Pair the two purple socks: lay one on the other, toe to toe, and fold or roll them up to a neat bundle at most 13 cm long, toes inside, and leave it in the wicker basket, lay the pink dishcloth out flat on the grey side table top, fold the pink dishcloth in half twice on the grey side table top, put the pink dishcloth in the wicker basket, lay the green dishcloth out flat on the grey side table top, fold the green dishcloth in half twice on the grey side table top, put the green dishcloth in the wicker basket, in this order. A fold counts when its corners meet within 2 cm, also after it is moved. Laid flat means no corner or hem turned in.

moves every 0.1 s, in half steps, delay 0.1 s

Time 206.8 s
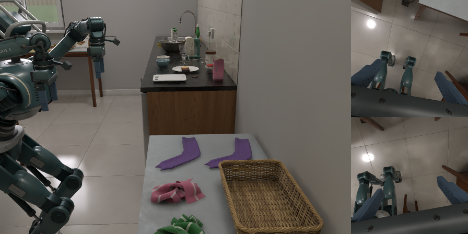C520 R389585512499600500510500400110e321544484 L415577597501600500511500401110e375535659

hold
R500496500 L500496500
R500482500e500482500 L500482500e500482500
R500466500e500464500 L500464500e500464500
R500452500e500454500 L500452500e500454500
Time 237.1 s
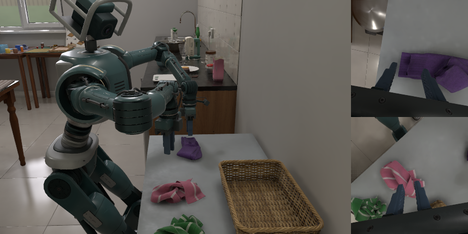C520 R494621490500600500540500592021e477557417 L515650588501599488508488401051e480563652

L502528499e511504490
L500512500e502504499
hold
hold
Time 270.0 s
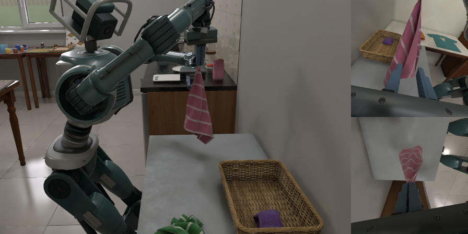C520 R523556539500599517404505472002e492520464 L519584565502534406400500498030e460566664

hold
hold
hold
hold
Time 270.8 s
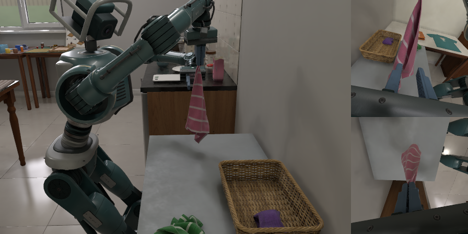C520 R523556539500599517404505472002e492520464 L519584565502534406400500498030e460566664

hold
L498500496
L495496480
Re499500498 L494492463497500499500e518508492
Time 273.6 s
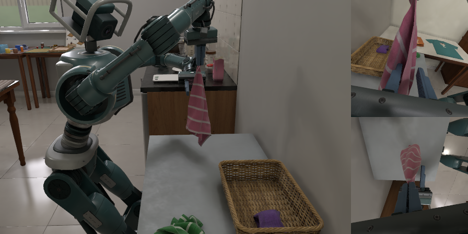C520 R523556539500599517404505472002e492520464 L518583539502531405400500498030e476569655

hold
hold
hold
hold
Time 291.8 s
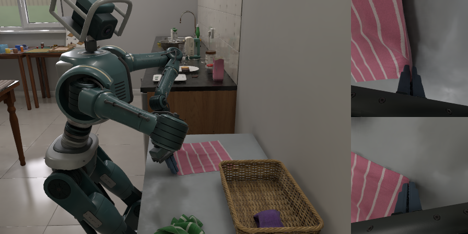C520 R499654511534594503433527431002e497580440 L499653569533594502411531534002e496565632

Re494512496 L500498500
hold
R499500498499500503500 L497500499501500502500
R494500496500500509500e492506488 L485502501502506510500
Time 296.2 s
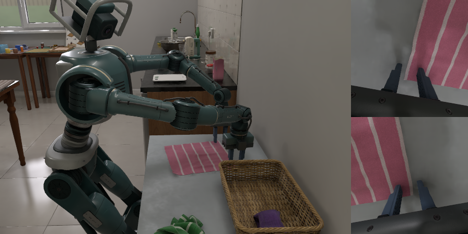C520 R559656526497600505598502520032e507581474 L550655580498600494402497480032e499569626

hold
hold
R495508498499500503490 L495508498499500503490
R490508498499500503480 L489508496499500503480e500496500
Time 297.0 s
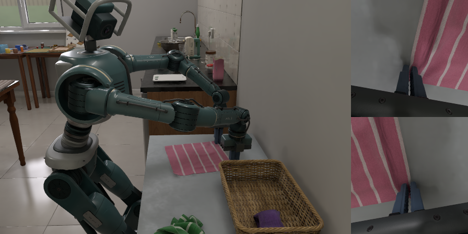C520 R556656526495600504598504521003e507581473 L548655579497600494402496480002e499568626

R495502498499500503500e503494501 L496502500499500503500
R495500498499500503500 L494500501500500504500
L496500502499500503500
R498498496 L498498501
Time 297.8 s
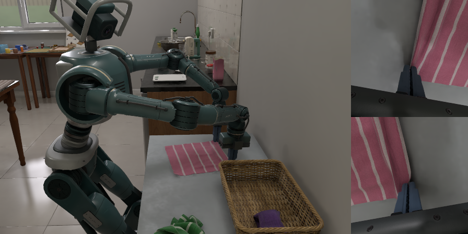C520 R554651525494600504598505521002e508577470 L545650578495600493402494480002e498565629

R492480497 L493480499
hold
R500500500
hold
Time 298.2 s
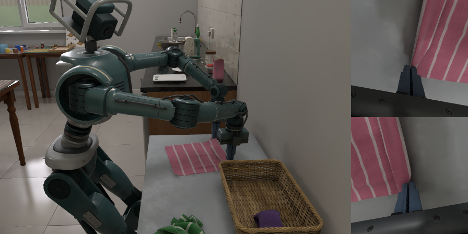C520 R553649525494600504598505521002e508576468 L544648578495600493402494480002e497564630

R497498499 L496498500
R484486494500500496500 L480486496502500495500
R467470491500500491500 L465472492502500490500e487464519
R449456486503500488500 L450458488503500488500
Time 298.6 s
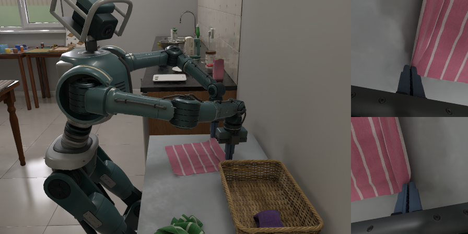C520 R549645524497600504598502521002e507574463 L540645577499600494402497480002e496560632

R440450484504500485500e481460427 L439452487504498485500
R432452481502500481500e480458430 L428454483503498483500
R426460479502500481500e476468434 L423460483503498483500
R419476478503500483500e473482438 L419476483503498483500
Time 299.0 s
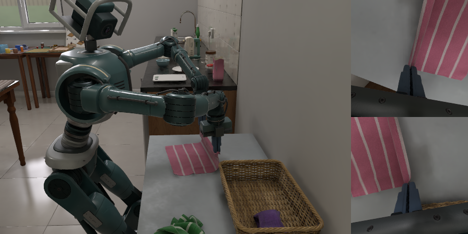C520 R535636520510599507597489521002e502566448 L526635574511599496403510479002e490551638

R419490478503500483500e474486450 L417490479503500483500
R421516477501500484500 L418516481504500485500
R432532481501500484500 L429530485504498485500
R449536486501500488500 L448532487503498488500
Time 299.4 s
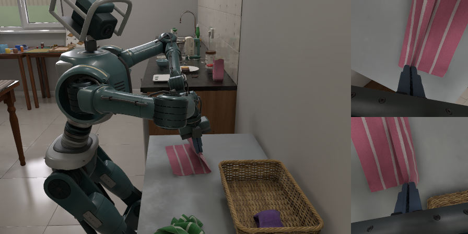C520 R518637516522597510595476520002e497566438 L509637569524597498405523479002e491549637

R464532490500500491500 L465530492502498490500
R484518494 L483520497
R495508498
hold
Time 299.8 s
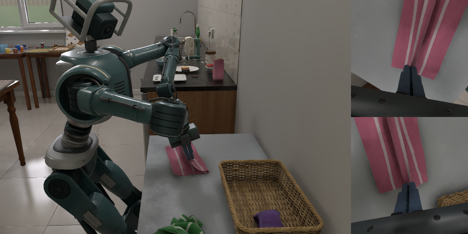C520 R514641515526596510594472520002e496569437 L504641568528596499406527478002e493552634

hold
hold
R478504495501500488500 L482508500502500490500
R456510490501500479500 L463518497506500480500
R450528488503502474500 L461532496505500473500
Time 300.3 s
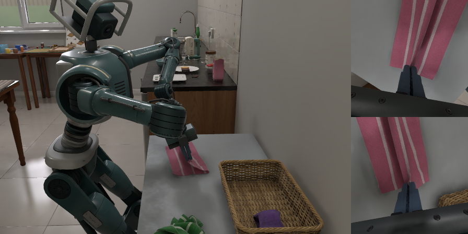C520 R509642514533594511592465520002e496571436 L501643567535594501408534479002e495555632

R461544492504502471495 L470542497504498471500
R471552494503502474500 L477546498503498474500
R480546494503500479500 L483538497503498479500e516570459
R489526496 L490522498503500488500e507546477
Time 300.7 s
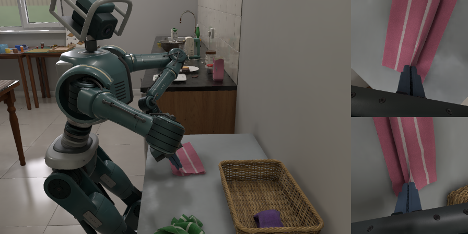C520 R502652513550586514584448518001e494582436 L496651566551586503416551479002e501569622

R496510497500500496513 L496510502503500496512e502518495
L501502502e497510508
R500500500 L500498500e494512507
L500498500e496508506
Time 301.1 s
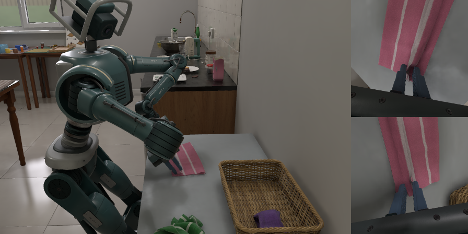C520 R502653512551585514583447518014e494584436 L495652566553585504417552479014e500572622

R498500501500500504500 L498500501499500503500e495504509
R488502497495500522500 L488504499497500521500e488496530
R475504494493500541500 L474504497494502543500
R467504496492498553500e509458500 L467504496492502553500
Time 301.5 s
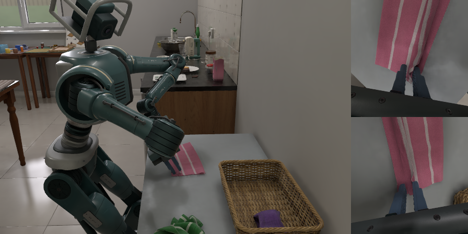C520 R499653512538592511590461519014e494580436 L492653566539592502410538479014e498571628

R465500496492498554500 L465500492492502553500
R478480499494498534500 L478480495494502534500
R491458500 L492458497
R497442499499500503500 L497444499
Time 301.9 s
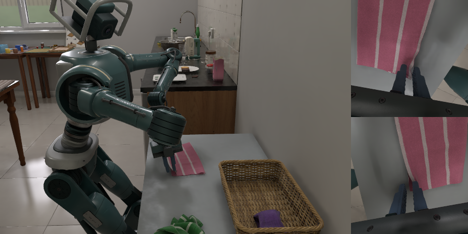C520 R494649512513599507597485522014e496573436 L488648565514599497403514479014e495564634

R499440498 L500444500
R499462498 L501464502
hold
hold
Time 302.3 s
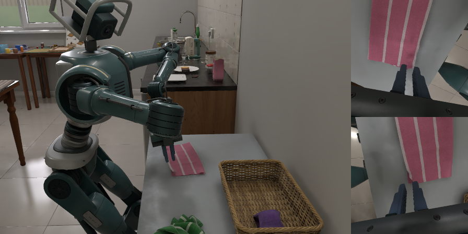C520 R494641511513599507597486521014e495568435 L488641565515599497403514478014e493559636

R501500502
R503502501500500500486
R517512499497500508500
R531524496492500515500 L500500500
R539532497491500518500
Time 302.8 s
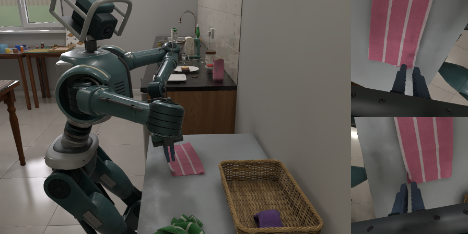C520 R497642511509599506597490521000e496569436 L488641565515599497403514478014e494559635

R536540496492500515500
R516546497495500509500
R496548497497500504500
R483536497
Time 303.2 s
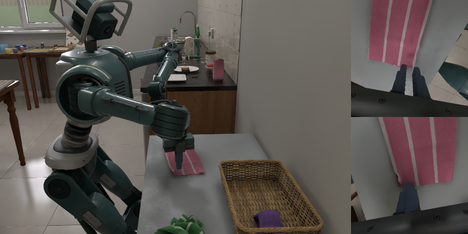C520 R502651510500600500598500522000e498573439 L488641565515599497403514478014e494559635

R480522496e499506498
R485510496
R495500498
R497480499
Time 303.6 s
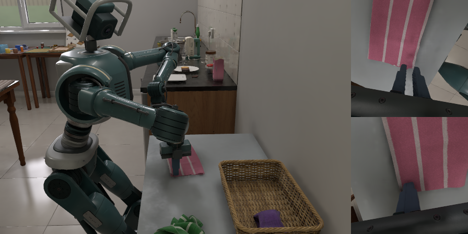C520 R499655510500600500598500522000e498574439 L488641565515599497403514478014e494559635

R499462498
R500468500
hold
hold
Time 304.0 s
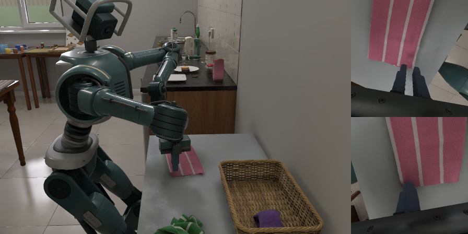C520 R499650510500600500598500522000e497571438 L488641565515599497403514478014e494559635

hold
R500496524500518500533 L508494523502504504526
R501492550500536500500 L519488546502510508500
R501488572497552499500 L529482566503516512500
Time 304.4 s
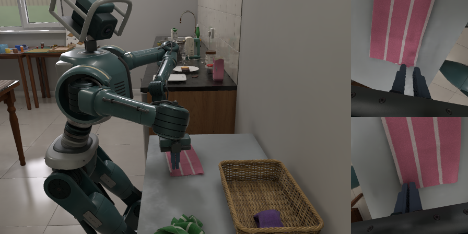C520 R499649515500600500600500509012e500572443 L490639570512599497402511482025e489557641

R503486587497562499500 L530480579504520514500e432472567
R502486594497568499500e534508597 L527478587504520514500
R502486594497570499500 L522478589504518514500
R501484597499570498500 L511476594504512509500
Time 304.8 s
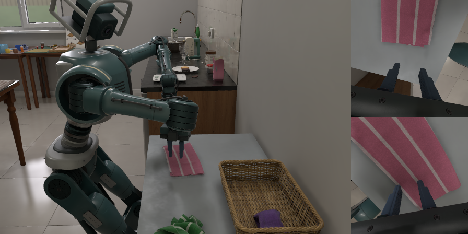C520 R499646534501600497592498461033e507574463 L495635588501600499400501496040e474553656

R502484594499568498500 L501478592e402524564
R502484594498568496500 L492478592500502500500e392536557
R502486594498570496500 L488478592
R502484594498570496500 L486478593
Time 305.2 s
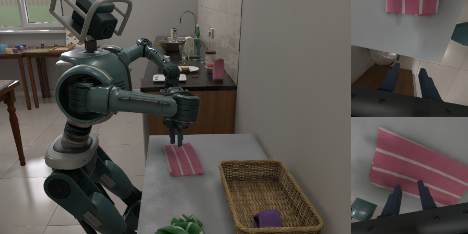C520 R500643555501600495561495421033e508576484 L494630608500600499400500498040e451559668

R502486590498566496500 L486478588502500499500
R502488574500554496500 L488482574
R502492556500542496500 L491488555
R501494530501522497500 L494494529
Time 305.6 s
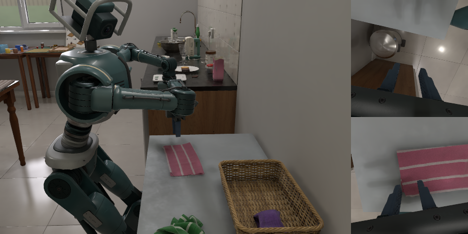C520 R500640571502600493524493403033e505577500 L491626624500600499400500498040e433566671

R501498511500508500500
hold
L502500499
R500504500
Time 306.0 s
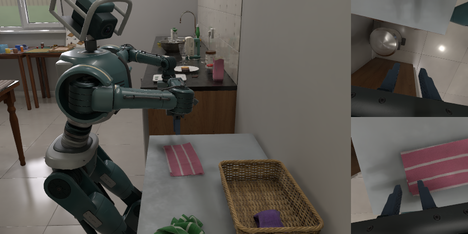C520 R500640572501600493521493402033e505577502 L491626625500600500400500498040e432566671

R502522499502502499500e500504500
R505544497500508500500
R505558497500510500500
R504560498500506500500
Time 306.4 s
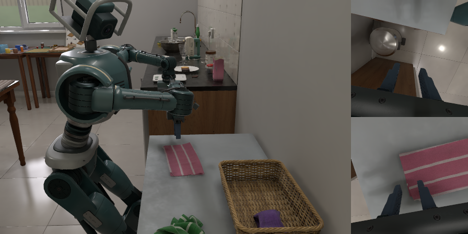C520 R501646572501600493517493402033e504579502 L491626625500600500400500498040e432566671

R502552499
R500538500
R500522500
hold
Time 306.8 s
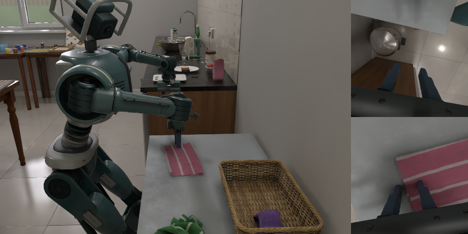C520 R501656572501600493516493401032e503585502 L491626625500600500400500498040e432566671

hold
R501508497498502501493
R501508493496502500487
R503508488493500499500
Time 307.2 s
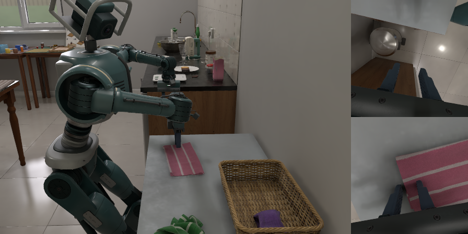C520 R501656572501600493515493401021e503585502 L491626625500600500400500498040e432566671

R503508483493500499490
R503508483490500498500
R503506483488500499494
R502506486488500499494
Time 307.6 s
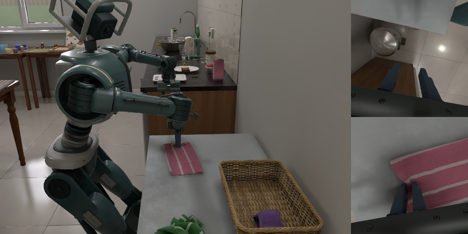C520 R501656571502599490515490402009e503585503 L491626625500600500400500498040e432566671

R501504488490500498500
R502502490490500498500
R502500490
R501500493496500500490
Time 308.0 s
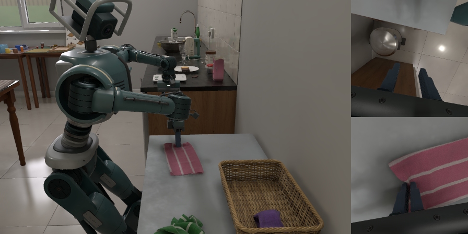C520 R502655569503599484515484402006e502584505 L491626625500600500400500498040e432566671

R501496493
R503480488
R505464478e515470475
R504452471e517466470
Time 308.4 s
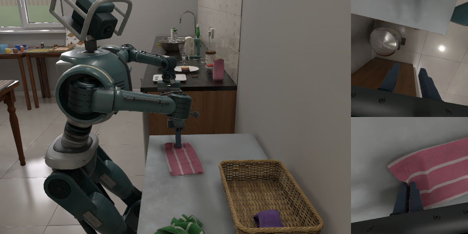C520 R502652566503598483515483403005e504581502 L491626625500600500400500498040e432566671

R503452470
R502470481
hold
hold
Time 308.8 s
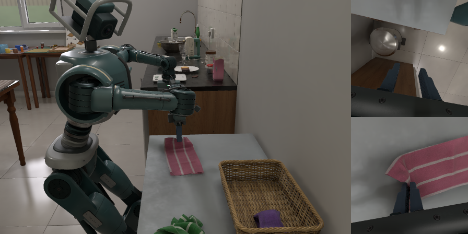C520 R503645562503598483515483403005e506578498 L491626625500600500400500498040e432566671

R500500500
hold
R501488488507500501500
R503470468518500500500
R505456445528502502500
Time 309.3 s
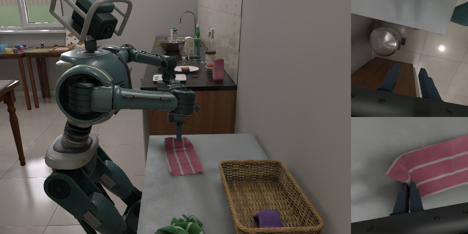C520 R503643560502599486515486402005e507577491 L491626625500600500400500498040e432566671

R506452424536502505500
R509462412540502505500
R511476402540504505500e463512323
R511498402540504505500e441518331
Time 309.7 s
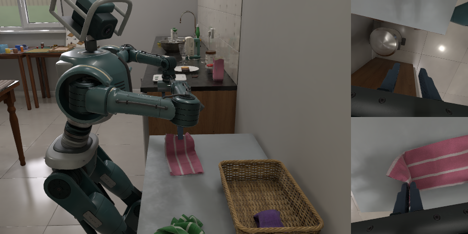C520 R505634544499599513513513402005e505577456 L491626625500600500400500498040e432566671

R510518405538502506500
R508530419533502504500
R508532441526502503500
R506526466516502501500
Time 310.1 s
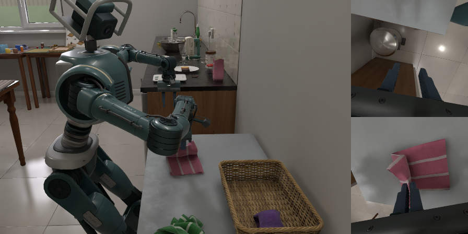C520 R506638525496592539510539409004e489583430 L491626625500600500400500498040e432566671

hold
hold
R500500500
hold
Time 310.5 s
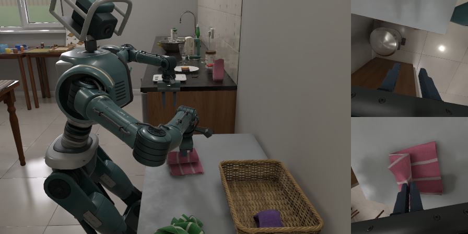C520 R507640523496590543510544411004e486583427 L491626625500600500400500498040e432566671

hold
hold
R511510495507500501500
R520524491512500503500
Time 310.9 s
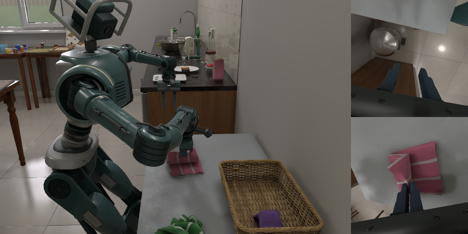C520 R508641522496589545510545411004e486584427 L491626625500600500400500498040e432566671

R516538486517500503500
R506544484516500501500
R502544486513500500500
R502534490512500501500
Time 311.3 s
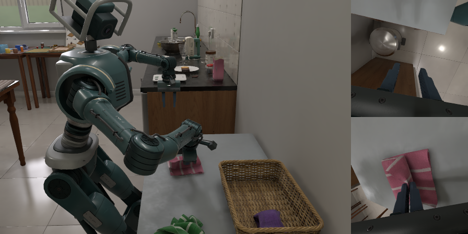C520 R510650519494584554509555417004e480589423 L491626625500600500400500498040e432566671

R500520496
R501506497502500499511
R500498500
hold
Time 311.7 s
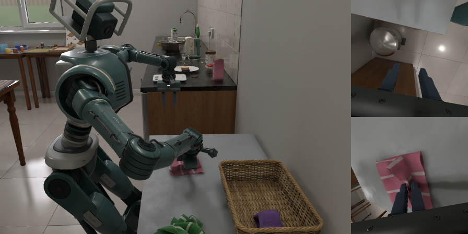C520 R510652518494582557509557418015e479590423 L491626625500600500400500498040e432566671

hold
R499498498496500502500
R500500487478500499500
R502504475456500496500
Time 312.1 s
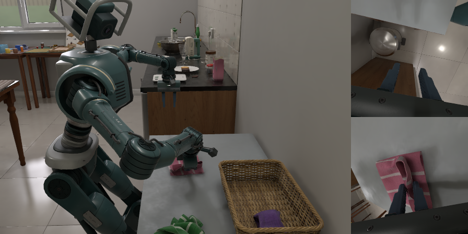C520 R510652517494586551509552415015e480589423 L491626625500600500400500498040e432566671

R503506468444500493500e551470538
R504500467444500493513
R501472478454500495500
R492448493468500497500
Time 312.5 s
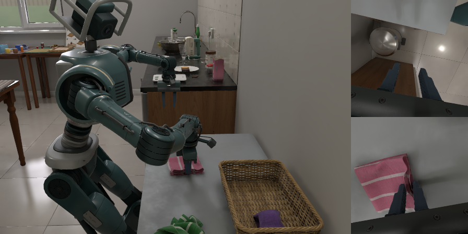C520 R510650511498599515511515402024e490583432 L491626625500600500400500498040e432566671

R479442508476500496500
R470450516479500497500
R479472512487500500500
hold
